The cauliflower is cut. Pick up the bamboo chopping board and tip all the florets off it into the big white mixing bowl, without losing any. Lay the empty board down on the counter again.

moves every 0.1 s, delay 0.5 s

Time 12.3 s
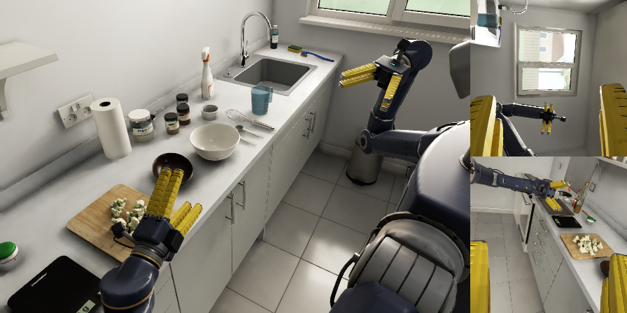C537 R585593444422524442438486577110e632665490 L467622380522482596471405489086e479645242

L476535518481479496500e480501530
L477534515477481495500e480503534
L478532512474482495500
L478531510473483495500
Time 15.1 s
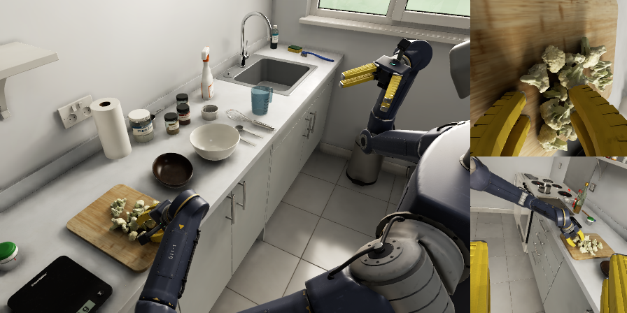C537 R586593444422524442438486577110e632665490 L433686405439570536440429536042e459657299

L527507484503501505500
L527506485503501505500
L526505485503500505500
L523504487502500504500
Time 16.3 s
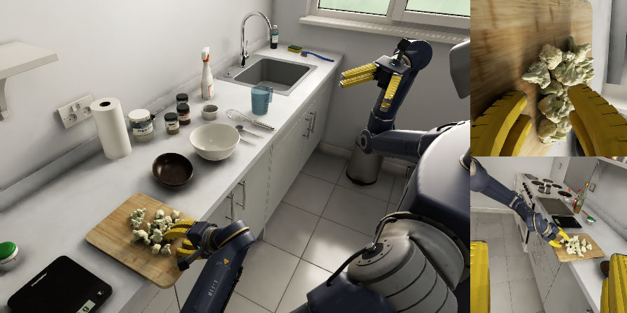C537 R586593444422524442438486577110e632665490 L455684392428554543453416527042e467666287

L509490495506500510500
L518486491508500514500
L530490486509500516500
L537497482510500516500e521523489
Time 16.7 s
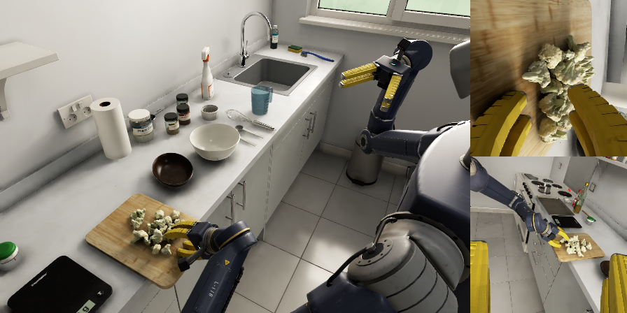C537 R585593444422524442438486577110e633665490 L455684392427553543455415527043e467666287

L534512484510499516500e521521488
L524525488510499516500
L511533495509500515500
L499532502507500513500
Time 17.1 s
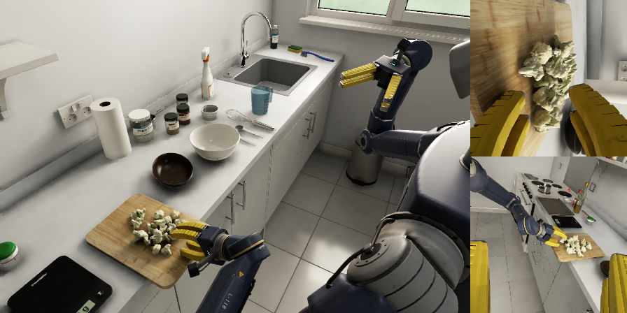C537 R585593445422524442438486577110e633665490 L463680388419535548471406518045e472671283

L482522511504500508500
L471511517502499503500e489494512
L466503519e485489514
L469501518e487490512
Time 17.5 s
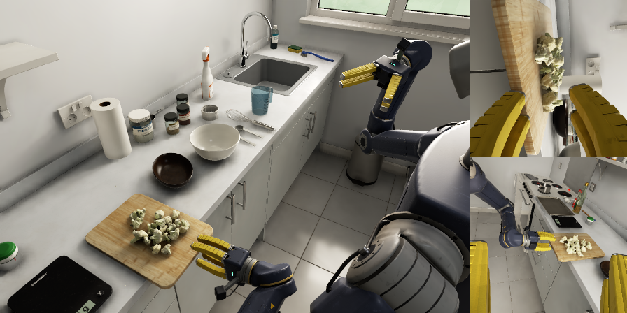C537 R585593444422524442438486577110e632665490 L473689383414509550492400504045e480679279

L477500513e491492508
L486499507
L494499503
hold
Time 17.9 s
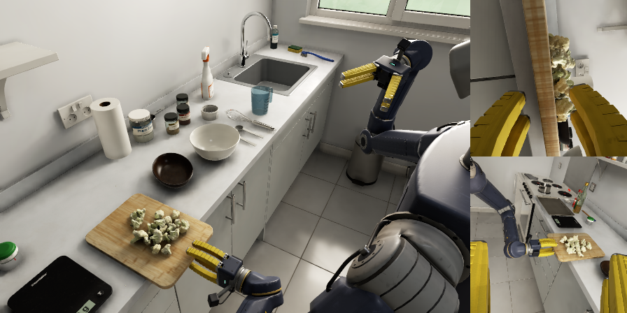C537 R585593444422524442438486577110e633665490 L463695389413500550500400500045e477678284

hold
L500500500500500500460
L500501500500500500460
L500501500500500500460
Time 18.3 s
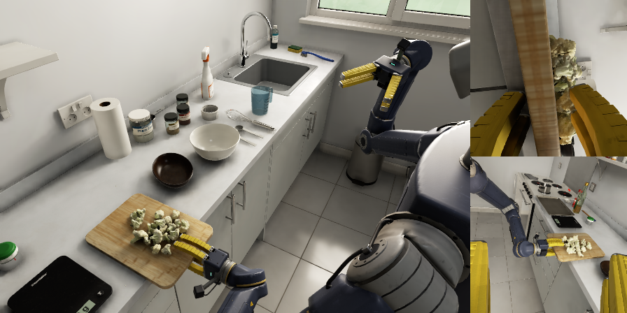C537 R585593444422524442438486577110e633665490 L456695393413500550500400500045e475676286

hold
L500499500500500500460
L500499500500500500467
L500500500
hold
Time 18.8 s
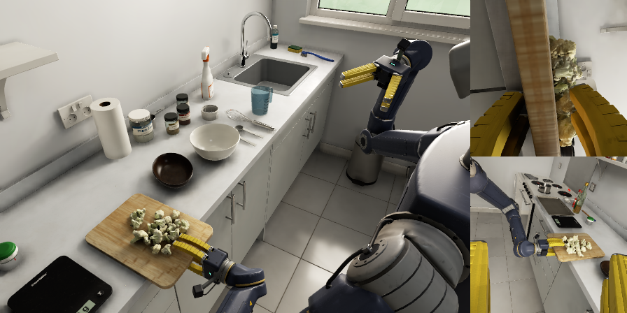C537 R585593444422524442438486577110e633665490 L456695393413500550500400500043e475676286

hold
hold
hold
hold
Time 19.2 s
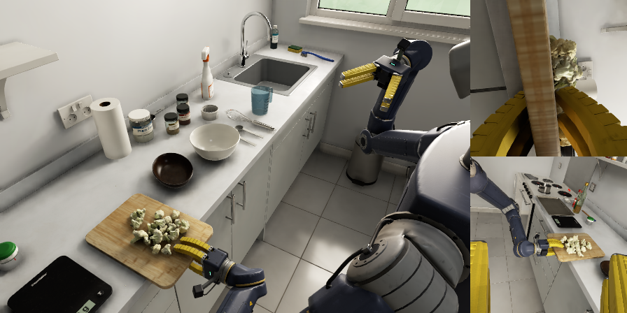C537 R585593444422524442438486577110e633665490 L456695393413500550500400500014e475676286

L500498500501500502500
L500496500502500504500
L500492500503500506500
L500488500504500508500
L500487500506500511500
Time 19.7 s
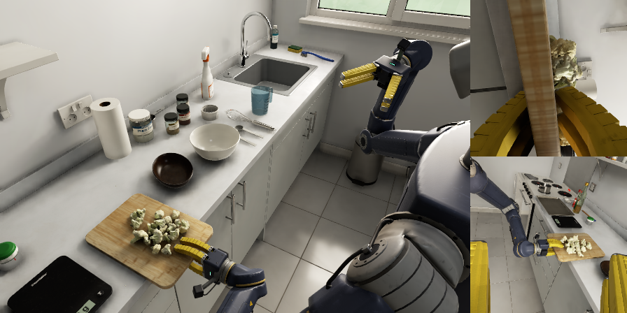C537 R585593444422524442438486577110e633665490 L456695393413500550500400500014e475676286

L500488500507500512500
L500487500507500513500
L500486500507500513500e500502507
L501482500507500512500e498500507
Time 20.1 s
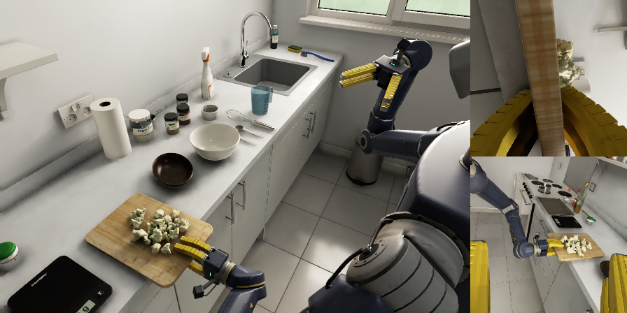C537 R585593445422524442438486577110e633665490 L456693393414492550507400496014e475676286

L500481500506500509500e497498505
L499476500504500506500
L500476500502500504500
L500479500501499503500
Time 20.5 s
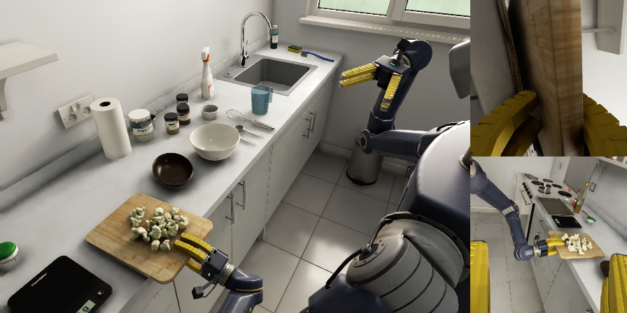C537 R585593444422524442438486577110e632665490 L456688393417472548524404487021e476678288

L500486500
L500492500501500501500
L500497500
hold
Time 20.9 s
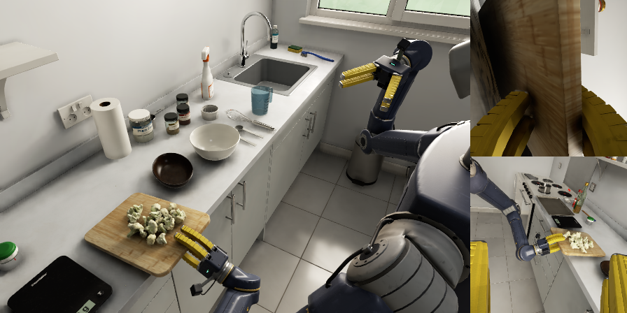C537 R585593445422524442438486577110e633665490 L456679393420462546533407481036e474676288

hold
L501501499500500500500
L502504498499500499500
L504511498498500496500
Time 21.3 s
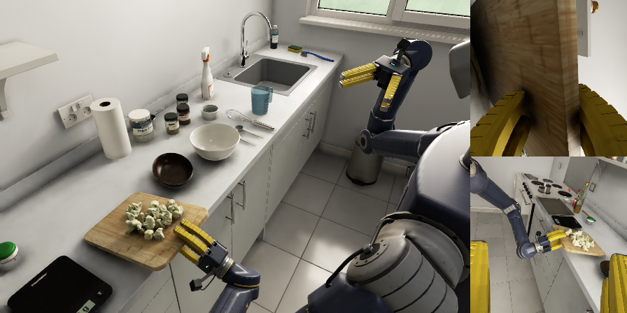C537 R585593444422524442438486577110e633665490 L456676393420461545534408481040e474675288

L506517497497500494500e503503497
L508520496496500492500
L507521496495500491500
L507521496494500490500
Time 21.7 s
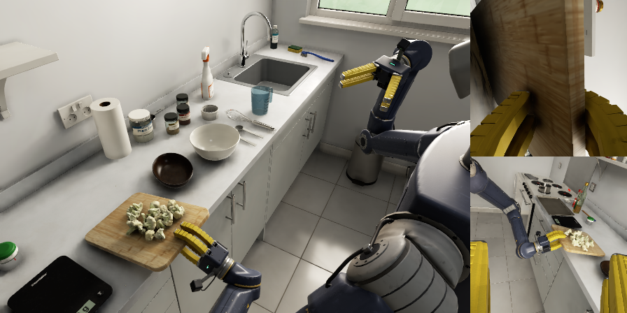C537 R585593445422524442438486577110e633665490 L457678392418466547530406483025e474675287

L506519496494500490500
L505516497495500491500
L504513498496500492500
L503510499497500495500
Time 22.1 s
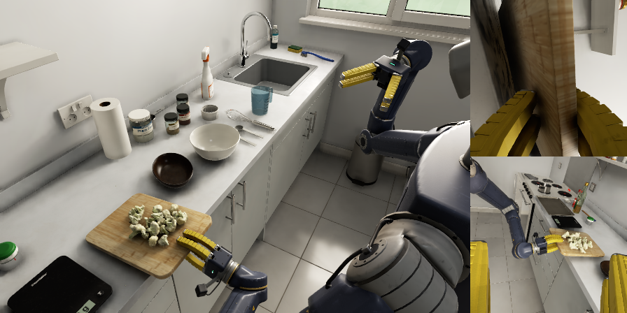C537 R585593444422524442438486577110e633665490 L459686391415481549517402491016e476677286

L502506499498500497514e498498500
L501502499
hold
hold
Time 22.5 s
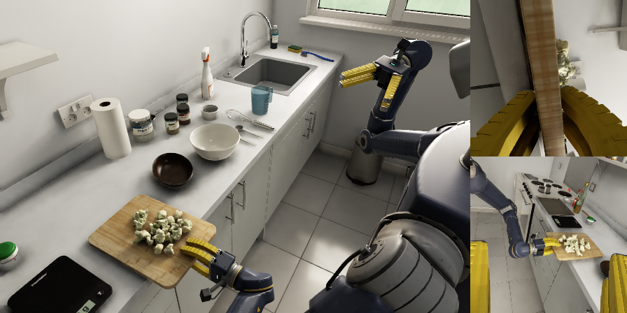C537 R585593445422524442438486577110e633665490 L461693390413497549503400498014e477678284

hold
hold
hold
hold
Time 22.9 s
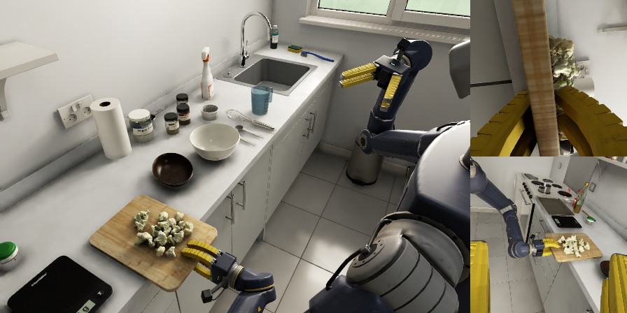C537 R585593444422524442438486577110e633665490 L462695389413499549501400500020e477678284

L498500502
L494500503
L490500505
L488500506
L489500507
L491500506
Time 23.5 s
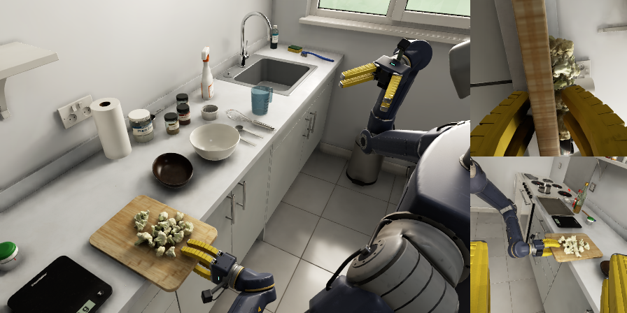C537 R585593444422524442438486577110e633665490 L462695390413500549500400500028e477678284

L493500504
L495500503
L497500501
hold
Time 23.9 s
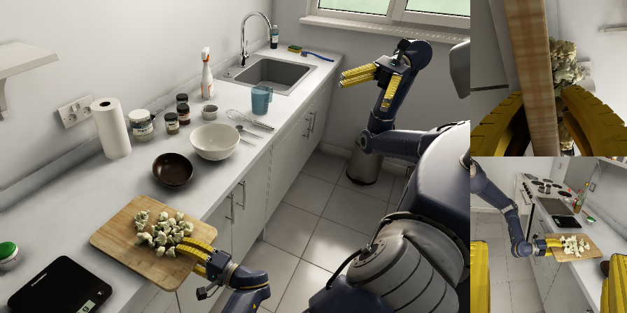C537 R585593444422524442438486577110e633665490 L457695392413500549500400500028e475676285

L500500500
L500500501500501500472
L500500500
hold
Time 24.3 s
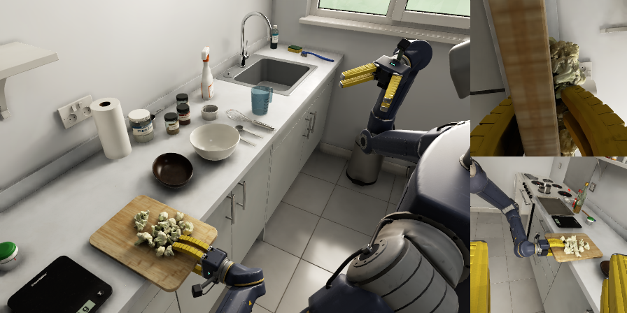C537 R585593445422524442438486577110e633665490 L455695393413500549500400500028e475676286

hold
hold
hold
hold
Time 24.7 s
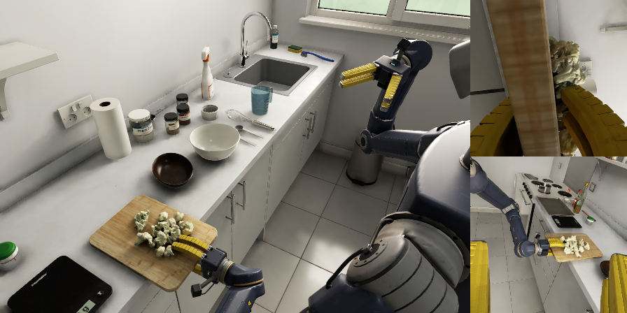C537 R585593444422524442438486577110e633665490 L455695393413500550500400500025e474675286

hold
L500498501501500501500
L500495501502500502500
L500491501503500505500
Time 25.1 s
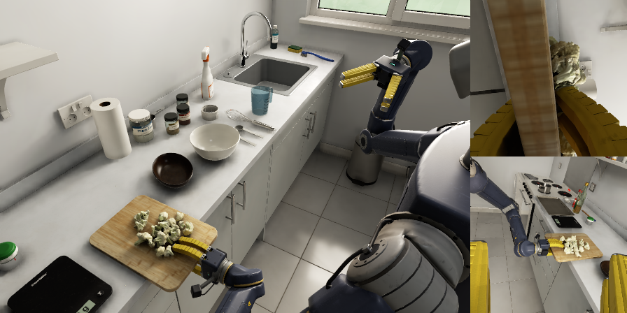C537 R585593444422524442438486577110e633665490 L455695393413500550500400500014e474675286

L499488500504500508500
L500487500505500509500e499500503
L500485500506500510500e499500504
L500483500505500510500e499500504
L500483499505500509500e499499502
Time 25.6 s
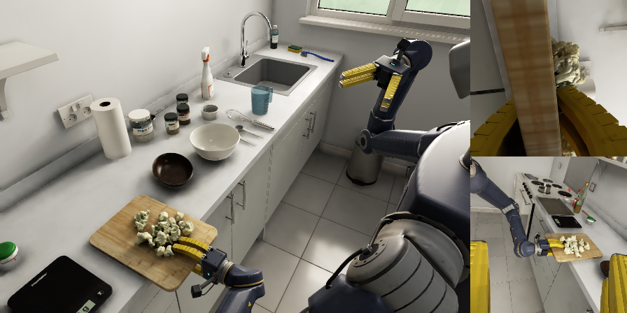C537 R585593445422524442438486577110e633665490 L455694393413497550502400499014e475676286

L500479499505500508500e498498502
L500479500504500506500e497497502
L499481501503499505500
L499485501
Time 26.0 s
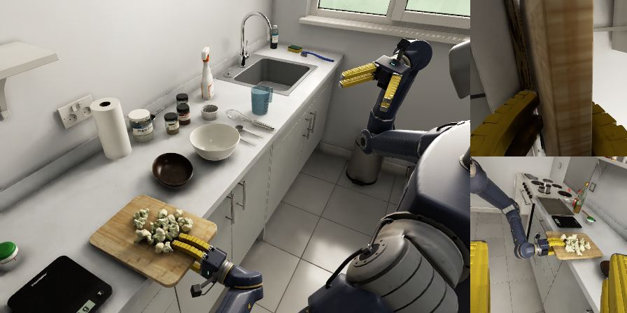C537 R585593445422524442438486577110e633665490 L455690393415484550514401492015e474676287

L500491500502500504500
L500495500
hold
L500497500502500504500
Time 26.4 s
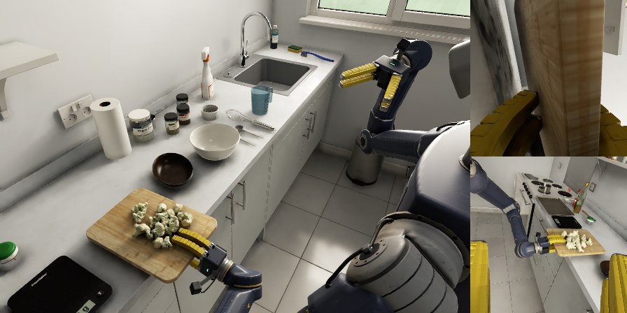C537 R585593445422524442438486577110e633665490 L455682393416478549519403489015e473674287

L500497500
L500498500503500504500
hold
L500498500502500504500
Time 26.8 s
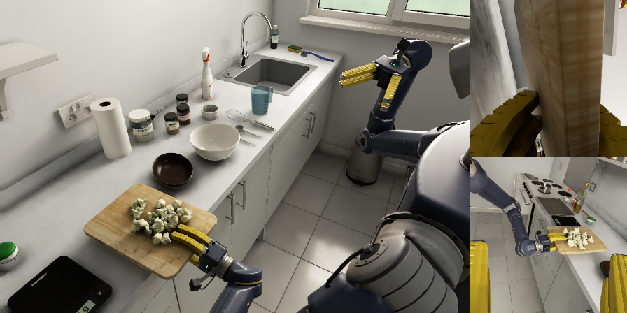C537 R585593444422524442438486577110e633665490 L455680393416477549520403488015e473674287

L499497500
hold
hold
hold
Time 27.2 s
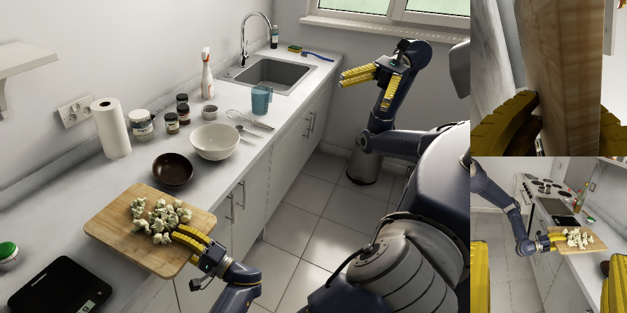C537 R585593445422524442438486577110e633665490 L455680393416475548522403487015e473674287

L500497500
hold
hold
L502496501
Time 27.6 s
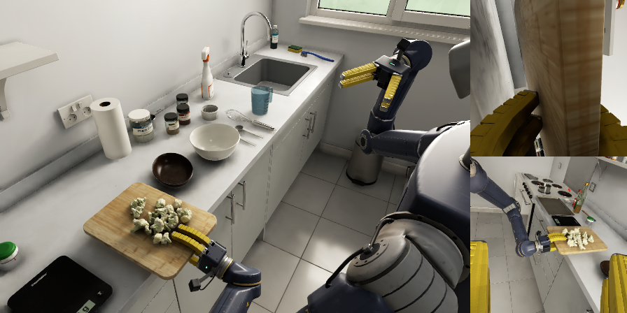C537 R585593445422524442438486577110e633665490 L455680393416475548522403487015e473674287

L504495502502502504500
L506493504502504503500
L507492505502505503500
L510490507502506503500
L513488508502507504500
L514486511501509503500e491489503
L516484513501510503500e490487504
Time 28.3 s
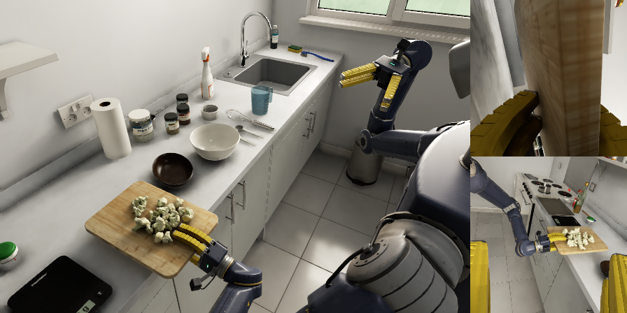C537 R585593445422524442438486577110e633665490 L456679394418474551522403486015e472673287

L517484516502511503500e490487505
L517483517502512503500e490487506
L516483519502513502500e490486507
L516483521502513502500e490486508
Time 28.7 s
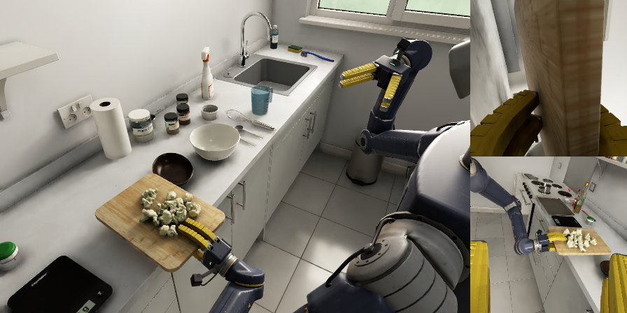C537 R585593444422524442438486577110e633665490 L462675398424474560520403484015e470670287

L516485523502513502500e490487511
L515485524501513502500
L514486525501512502500
L513487527501512501500
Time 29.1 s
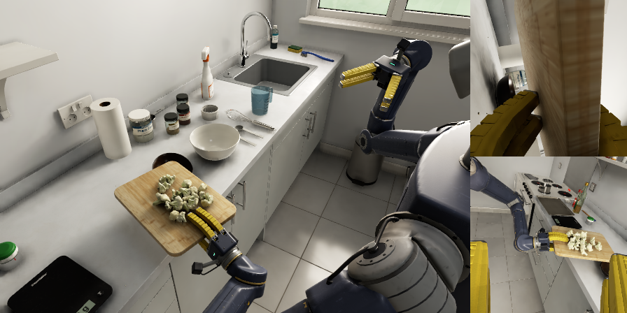C537 R585593445422524442438486577110e633665490 L469669405437475573517403482015e465663288

L512488529500513501500
L512489529500513501500e490484518
L511490528500512500500
L510491527500510500500
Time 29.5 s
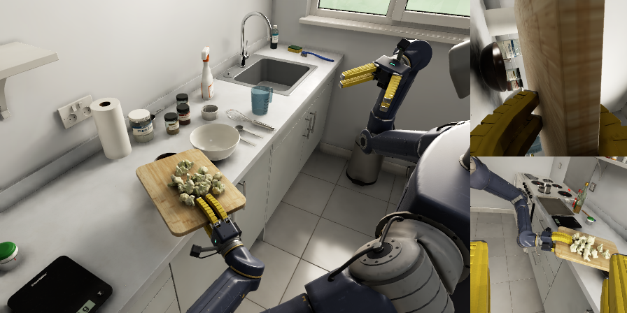C537 R585593444422524442438486577110e633665490 L475664414452477585513403481015e460656292

L507492524500508501500
L506492521501507501500
L505493518501506500500
L504494514502505500500
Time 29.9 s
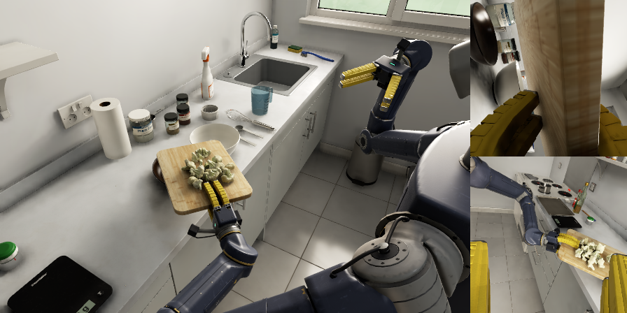C537 R585593445422524442438486577110e633665490 L480661426470482594508402484015e456649299

L503495510502503500500
L502495507e499498508
L501496504503500501500e500500505
L501496502504501500500
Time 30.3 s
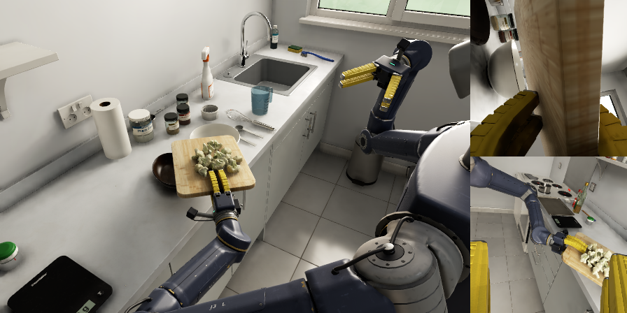C537 R585593445422524442438486577110e633665490 L483659435481486597505401487015e454645305

hold
L500498500504500500500
hold
L500497500505500500500
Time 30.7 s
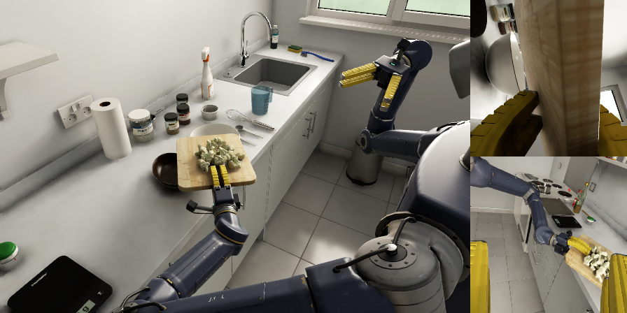C537 R585593445422524442438486577110e633665490 L484658438484488598504401489015e453642308

L500497500
hold
hold
L501496500503500500500
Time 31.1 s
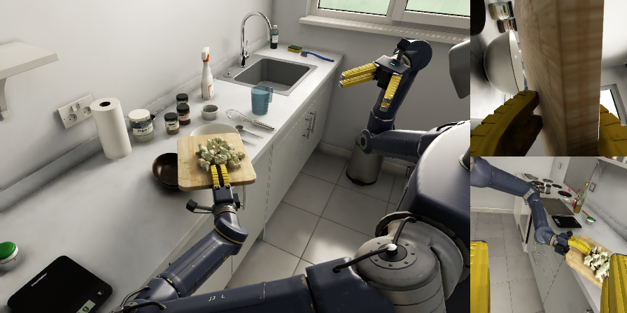C537 R585593445422524442438486577110e633665490 L484658438485488598503401488015e453643308

L500494500502500500500
L500492500500500500500
L500490501499500500500
L501488502498500500500
L500485502498501500500
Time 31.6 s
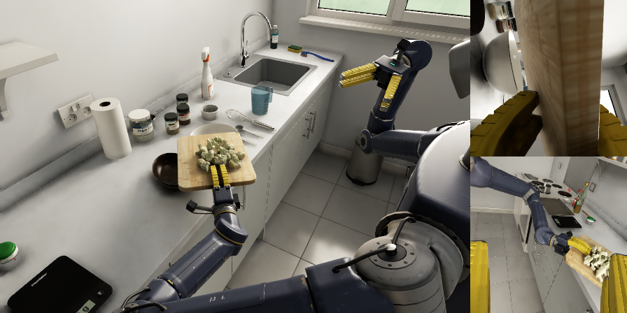C537 R585593445422524442438486577110e633665490 L484658438484487598502401487015e453643308

L500484502498501499500
L500484503498500499500
L500485504498500500500
L500486503499500500500
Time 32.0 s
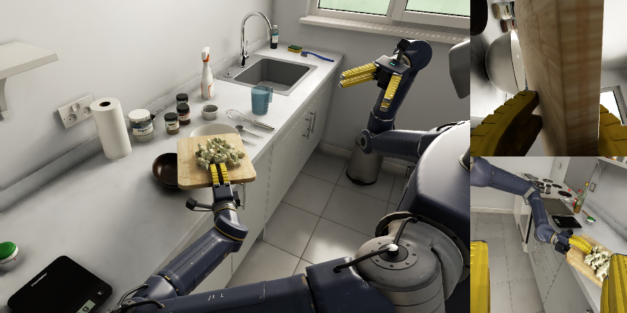C537 R585593445422524442438486577110e633665490 L484656439484493598501400493015e451638308

L500488502500500500500
L500490502500500500500
L501490503500501500500
L500490503500500500500
